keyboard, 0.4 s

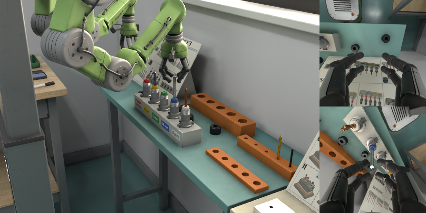R 50 441 1313, 3 97 25, -99 0 12, 18, tips 18 -16 147, 18 18 147, -18 14 146, -18 -13 146. L -142 467 1719, 1 100 0, -45 0 89, 42, tips 18 29 146, 18 -29 147, -18 -29 146, -18 29 146. Base. Camera 655, 0 39 92, 100 1 0

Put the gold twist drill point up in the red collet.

R> r13 s1 x1 index 0 -1 -1 L> x1
